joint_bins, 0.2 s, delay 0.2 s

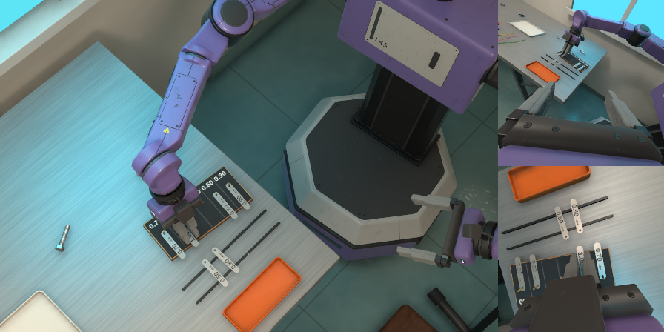R joints 97 19 68 40 109 83 93, 697 -148 36, 10 43 -90, 97 -25 -1, 12. L joints 140 80 49 110 137 65 -73, 487 218 225, 23 -88 -42, -94 -31 13, 94. Torso joints 620. Camera 1159 240 1654, -37 -21 -90, -59 81 5

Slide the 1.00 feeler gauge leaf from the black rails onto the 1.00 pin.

128 128 128 127 128 128 128 21 128 128 128 128 128 128 128 255 128
